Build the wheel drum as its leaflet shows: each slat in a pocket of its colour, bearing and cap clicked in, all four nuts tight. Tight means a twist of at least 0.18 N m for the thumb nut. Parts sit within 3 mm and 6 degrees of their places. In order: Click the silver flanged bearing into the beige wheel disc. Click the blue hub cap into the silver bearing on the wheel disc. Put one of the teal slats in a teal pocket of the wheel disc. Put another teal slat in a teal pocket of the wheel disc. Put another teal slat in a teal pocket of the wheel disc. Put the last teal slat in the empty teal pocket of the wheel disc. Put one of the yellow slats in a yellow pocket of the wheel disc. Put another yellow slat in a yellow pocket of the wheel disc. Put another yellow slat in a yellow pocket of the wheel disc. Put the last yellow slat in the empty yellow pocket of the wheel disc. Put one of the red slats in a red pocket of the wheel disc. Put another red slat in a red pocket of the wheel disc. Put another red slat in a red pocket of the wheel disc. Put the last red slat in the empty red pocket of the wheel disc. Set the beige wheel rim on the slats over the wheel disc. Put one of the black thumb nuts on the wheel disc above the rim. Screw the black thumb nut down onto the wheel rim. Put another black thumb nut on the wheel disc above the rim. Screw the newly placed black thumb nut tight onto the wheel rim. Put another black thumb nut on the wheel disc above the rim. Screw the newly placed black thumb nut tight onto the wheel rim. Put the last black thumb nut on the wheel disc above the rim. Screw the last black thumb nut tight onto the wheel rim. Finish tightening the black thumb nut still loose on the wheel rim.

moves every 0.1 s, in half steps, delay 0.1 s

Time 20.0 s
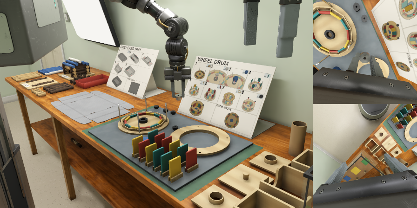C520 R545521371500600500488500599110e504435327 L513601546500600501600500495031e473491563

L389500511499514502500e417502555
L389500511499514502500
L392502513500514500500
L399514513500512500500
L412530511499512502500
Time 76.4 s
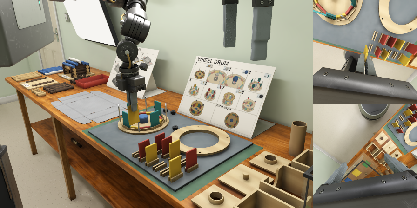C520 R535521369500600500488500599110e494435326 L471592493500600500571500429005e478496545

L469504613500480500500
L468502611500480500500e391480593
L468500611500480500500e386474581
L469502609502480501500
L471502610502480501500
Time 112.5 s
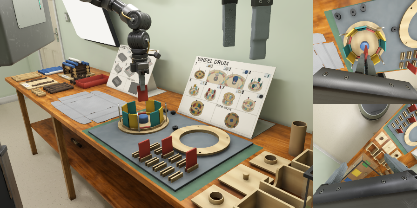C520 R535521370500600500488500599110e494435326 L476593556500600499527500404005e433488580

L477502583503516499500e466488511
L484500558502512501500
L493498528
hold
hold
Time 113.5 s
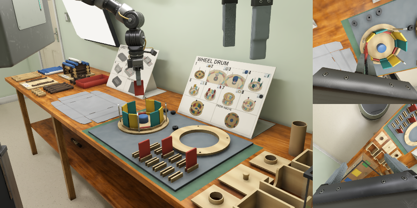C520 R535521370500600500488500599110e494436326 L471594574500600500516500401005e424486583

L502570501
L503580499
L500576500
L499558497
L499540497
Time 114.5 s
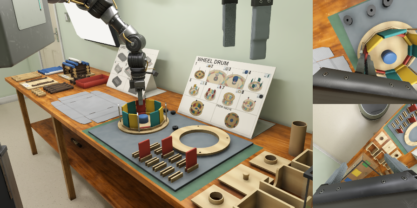C520 R535521370500600500488500599110e494436326 L471618574500600500516500401005e434499578

hold
hold
L500504500498500499517
hold
hold
hold
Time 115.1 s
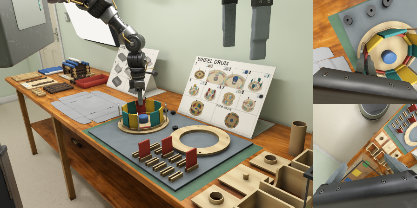C520 R535521370500600500488500599110e494436326 L471618574500600500516500401013e434499578

L500496500
L500480500
L500458500
L499430497
L500412491
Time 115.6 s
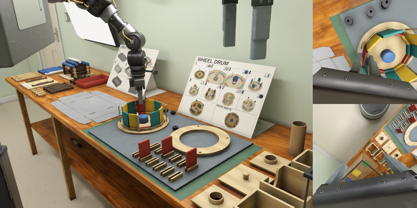C520 R535521370500600500488500599110e494436326 L472615574500600500516500401022e432497579

L503422461500494500500e485458510
L506448428499488502500
L510476403501486503500
L513498395501484503500
L513506390500484500500
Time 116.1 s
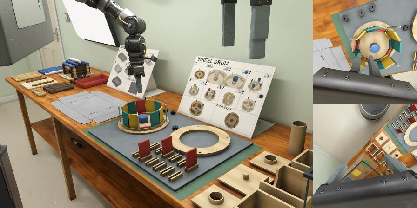C520 R535521370500600500488500599110e494435326 L473599561500600500523500403022e430489581

L512508392500484500500
L508506390500484500500
L510506391498482499500e572520460
L510506391498482499500
L511506389499482502500
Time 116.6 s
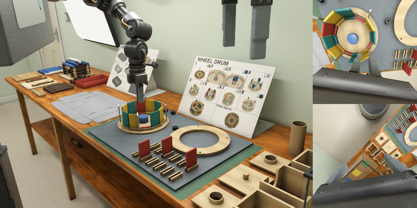C520 R535521370500600500488500599110e494435326 L475600532500600500537500407022e447495573

L513506390499484502500
L512506392500484500500
L510506391500482500500
L510506391500482500500e576524412
L510506391500484500500
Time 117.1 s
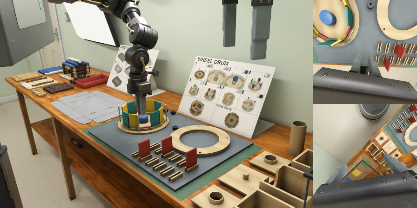C520 R535521370500600500488500599110e494435326 L478602503500600500551500414022e467503556

L512508392500484500500
L511516398500484500500
L509524409500486500500
L505534441500490500500
L502538471
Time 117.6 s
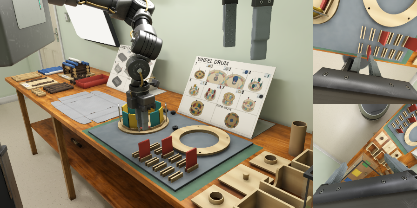C520 R535521370500600500488500599110e494435326 L481606476500600500563500422022e482510531

L499524493
L499508502
hold
hold
L500518500
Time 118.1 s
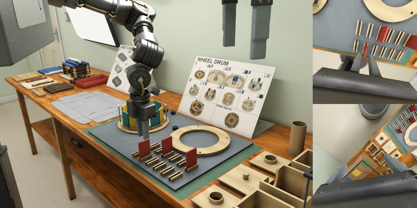C520 R535521370500600500488500599110e494435326 L481611473500600500564500424022e482515527

L500534500
L499542502
L499538502
L500526500
L501512498
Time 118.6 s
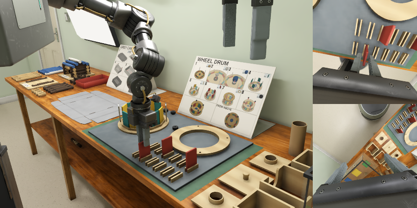C520 R535521370500600500488500599110e494435326 L481619473500600500564500424022e480520527

hold
hold
L500498500500500500478
L499500502
hold
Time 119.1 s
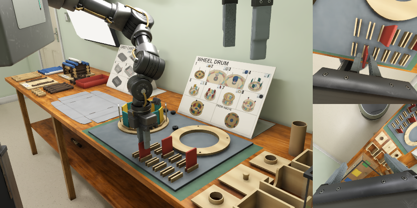C520 R535521370500600500488500599110e494435326 L482620473500600500564500424019e479521526

hold
hold
hold
L500496500
L500480500e509482500
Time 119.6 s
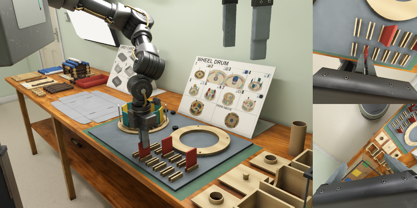C520 R535521370500600500488500599110e494435326 L482620473500600500564500424005e479521526

L500460500
L498432499
L499408502
L497398510500496500500e523426517
L491402525500492500500e521410521
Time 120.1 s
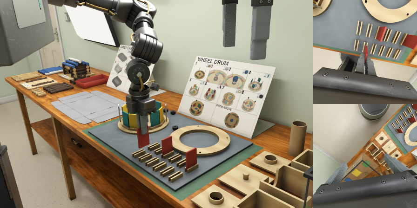C520 R535521370500600500488500599110e494435326 L481604473500600500565500424005e482512528

L478434552500480500500e498428545
L468468578501468503500
L463492592499464502500
L463500596500464500500
L464502594500464500500
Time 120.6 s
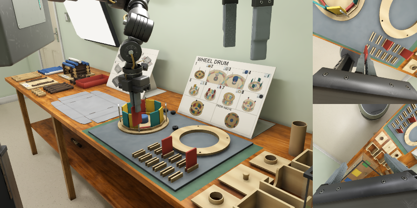C520 R535521370500600500488500599110e494435326 L475592490500600500581500441005e479498543

L464502594500462500500
L464502590500464500500
L463502592502464501500
L462502593502464501500
L464502594500462500500
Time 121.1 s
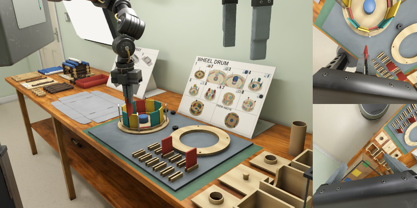C520 R535521370500600500488500599110e494435326 L465593515500600500596500471005e457496566

L464502594500462500500
L462500593500464500500
L464500590500464500500
L467502585500466500500
L474502568500474500500
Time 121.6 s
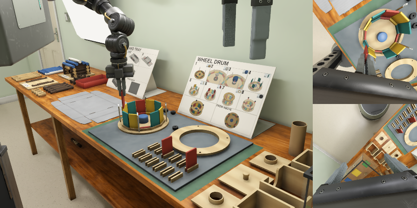C520 R535521370500600500488500599110e494435326 L456593539500600500600500504005e428491581

L481500547501482498500
L492500523503490499500
L498500508
hold
hold
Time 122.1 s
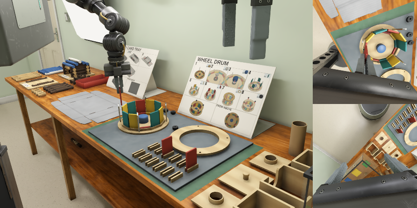C520 R535521370500600500488500599110e494435326 L452593548500600501599500516005e417489584

L497520501
L495544502
L496568503
L499582502e531534490
L502576501498500499500e529532489
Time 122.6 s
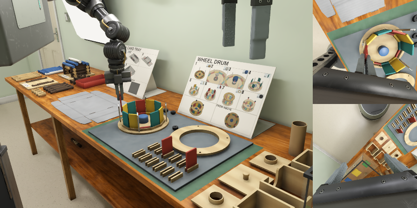C520 R535521370500600500488500599110e494435326 L452604548500600501599500516005e419493583

L504558500
L501538498
L498526499500500500500
L500520500
L500516500
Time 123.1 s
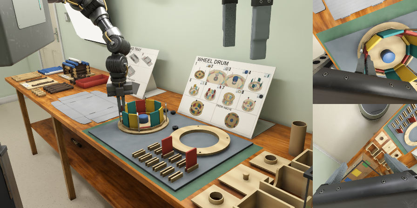C520 R535521370500600500488500599110e494435326 L452617548500600500599500516005e425500580

L500510500
L500504500
hold
hold
hold
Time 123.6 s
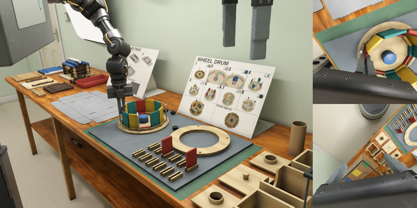C520 R535521370500600500488500599110e494435326 L452618548500600500599500516005e426501580

L500502500500500500517
hold
hold
hold
hold
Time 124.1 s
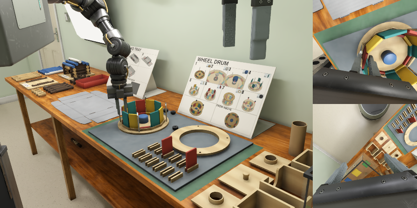C520 R535521370500600500488500599110e494435326 L452619548500600500599500516022e426501580

hold
L500488500
L500472500
L500448500
L501420498
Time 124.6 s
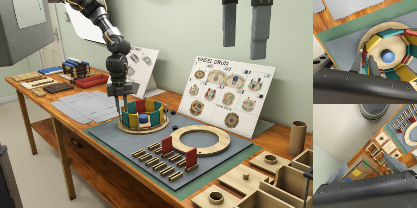C520 R535521370500600500488500599110e494435326 L452615548500600500599500516022e425500580

L511416483500506500500
L530434455500518500500
L547462432501528503500e573498483
L559488418501534503500e604514466
L564504414500536500500e610520454
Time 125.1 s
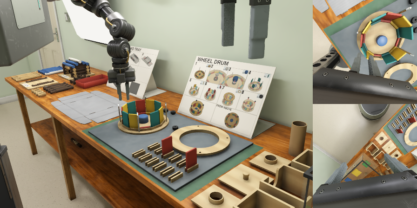C520 R534521370500600500488500599110e494435326 L459599538500600500600500502022e428493581

L563508411500536500500
L559506414500536500500
L556506412500536500500
L558508411500536500500
L560508412500536500500
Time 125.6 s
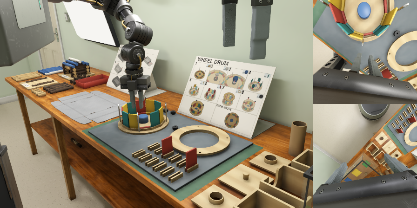C520 R535521370500600500488500599110e494435326 L475601515500600500595500469022e455499567

L562508413500536500500e580512421
L560506412500536500500e575506418
L559506414500536500500e569502417
L559506414498536499500
L558512416498534499500
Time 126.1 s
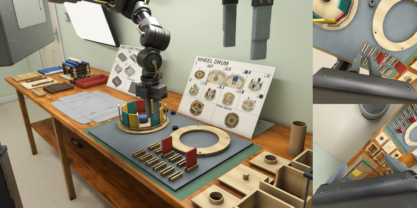C520 R535521370500600500488500599110e494435326 L491603492500600500580500439022e476502545

L555520421500532500500
L541532438500524500500
L523538467501514498500
L508532490
hold
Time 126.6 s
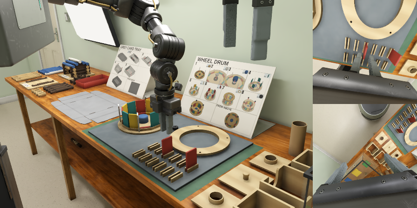C520 R535521369500600500488500599110e494435326 L502610476499600501565501424022e486507526

L499502502498500499500
hold
hold
L501518498
L500534500
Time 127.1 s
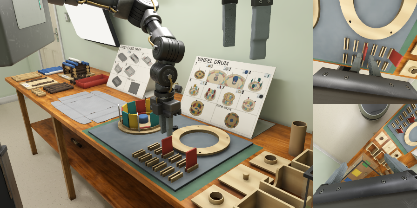C520 R535521370500600500488500599110e494435326 L502611476500600500565500424022e485508525

L497542501
L500538500
L498526499
L498512499
hold
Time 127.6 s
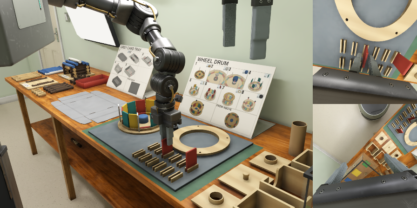C520 R535521370500600500488500599110e494435326 L501620476500600500565500424022e484514523

L500500500
L500500500500500500478
hold
hold
hold
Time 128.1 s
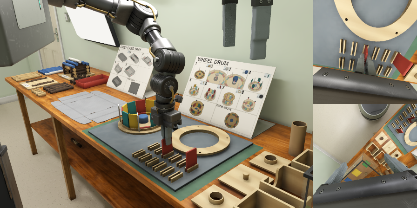C520 R535521370500600500488500599110e494435326 L502620476500600500565500424005e484514523

L500496500
L500480500
L500460500
L500430500e512452516
L499408502e514436519
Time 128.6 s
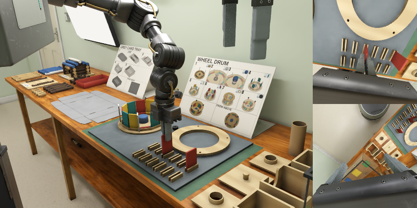C520 R535521370500600500488500599110e494435326 L501614476500600500565500424005e484512524

L500398512500498500500e510430528
L498402524500492500500e502430538
L495434554501480503500
L495468584501468503500
L494492597500464500500
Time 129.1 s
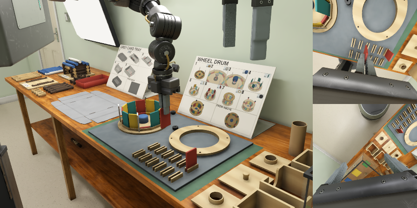C520 R535521369500600500488500599110e494435326 L501593484500600500572500430005e485496533

L495500600500464500500
L493504599500462500500
L494502597500462500500
L494502597500464500500
L494502597500464500500e446490557
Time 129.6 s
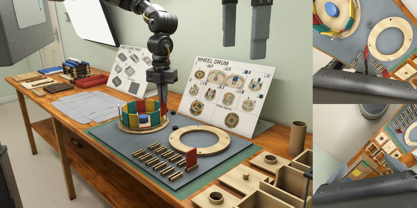C520 R535521370500600500488500599110e494435326 L500593510500600500591500458005e472494553

L493502599500462500500e451488548
L494502597500464500500
L494502597500464500500
L495500596503464499500
L495500596503464499500
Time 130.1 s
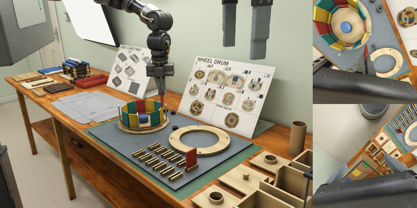C520 R535521370500600500488500599110e494435326 L498593536500600499600500491005e458492566

L493502590500466500500
L495502571500472500500
L498500549500482500500
L498500524500492500500
hold
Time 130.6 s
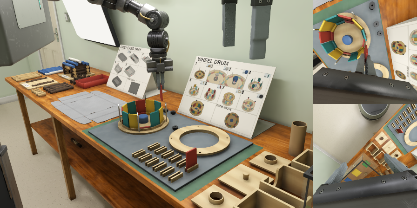C520 R535521370500600500488500599110e494435326 L497593555500600499599500515005e449492572

hold
hold
L502520501
L503544502500498500500
L502570501e519530483
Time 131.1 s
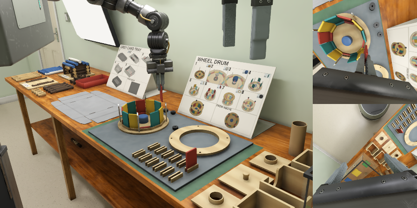C520 R535521370500600500488500599110e494435326 L497596555500600500599500516005e449492572

L500582500e522540478
L498574499
L497558498
L496540500
L497526501
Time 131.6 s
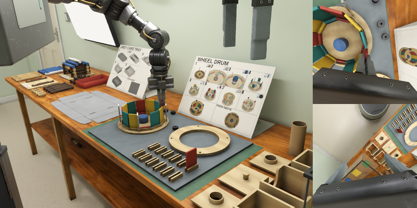C520 R535521370500600500488500599110e494435326 L497614555500600499599500516005e453502567

L500520500
L501516498
L500510500
hold
L499502502
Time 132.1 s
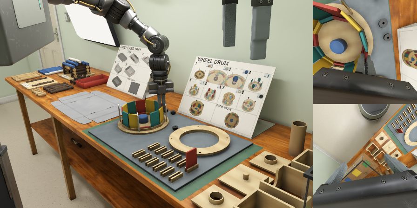C520 R535521370500600500488500599110e494435326 L497618555500600499599500516005e454506565

hold
L499502502500500500517
hold
hold
hold
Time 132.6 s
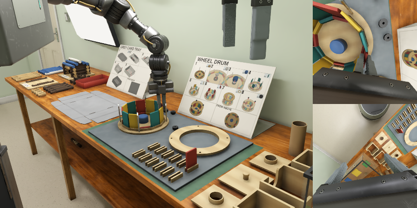C520 R535521370500600500488500599110e494435326 L497619555500600500599500516016e454506565

hold
hold
L500496500
L500480500
L500458500
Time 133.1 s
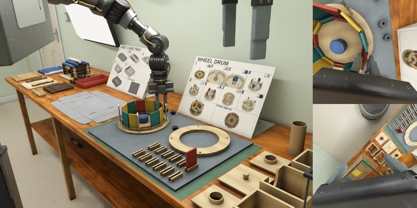C520 R535521370500600500488500599110e494435326 L497618555500600500599500516022e454506565

L499428497
L501410489500504500500
L510422457500512500500
L518452423500522500500
L526480400502528501500e550492468
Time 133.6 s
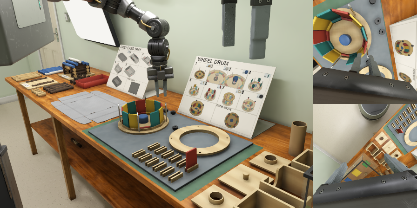C520 R535521370500600500488500599110e494435326 L498600550501600500599499511022e451496570

L528498392501530503500e562502454
L528506392499532502500e563508448
L524508390500532500500e562512443
L522506394500532500500e563512436
L522506394500532500500
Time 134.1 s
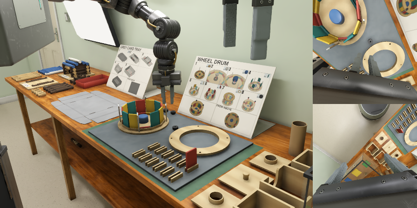C520 R535521370500600500488500599110e494435326 L505600522500600500598500482022e466497558

L525506393500532500500
L526506391500530500500
L526506391498530499500
L526506391498532499500
L525506393500532500500e548504405
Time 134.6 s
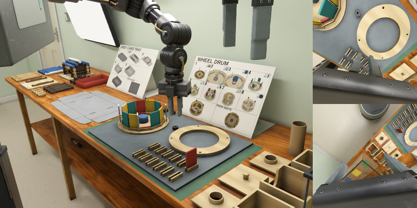C520 R535521370500600500488500599110e494435326 L512602493500600500589500455022e481501539

L525506393500532500500
L527504394500530500500
L525506393500530500500
L523514396500530500500
L521524409500526500500
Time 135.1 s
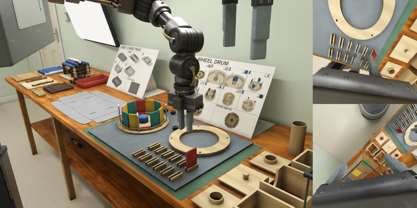C520 R535521370500600500488500599110e494435326 L518604465500600500573500431022e491502512

L513534439498518499500
L507538472
L503526495501502498500
hold
hold
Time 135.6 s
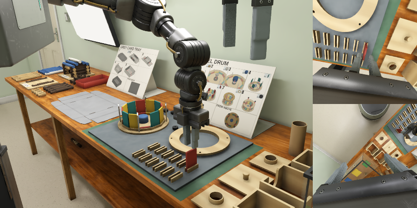C520 R535521370500600500488500599110e494435326 L521611453500600500565500424022e492508495

hold
L500518500
L499534502
L499542502498502499500
L499538502
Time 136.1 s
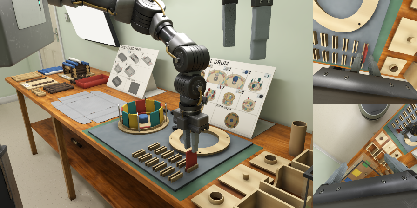C520 R535521370500600500488500599110e494435326 L521615454500600500565500424022e491511494

L500526500500500500500
L500512500
hold
hold
L500500500500500500478
hold
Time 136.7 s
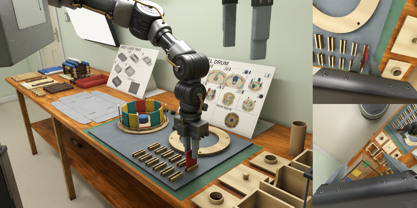C520 R535521370500600500488500599110e494435326 L521620454500600500564500424022e490514492

hold
hold
hold
hold
L500496500
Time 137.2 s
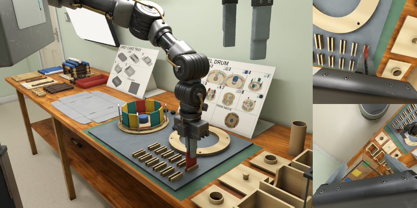C520 R535521370500600500488500599110e494435326 L521620454500600500564500424005e490515492

L500480500
L500460500
L499432502e516448525
L498410503
L493398508500502500500
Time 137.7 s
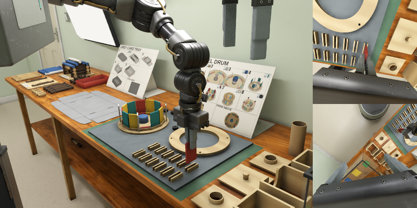C520 R535521370500600500488500599110e494435326 L521610454500600500564500424005e492509495

L487404520499504502500
L472432551499510502500
L456466579499516502500
L447492592499518502500
L445500595502520501500e473486595
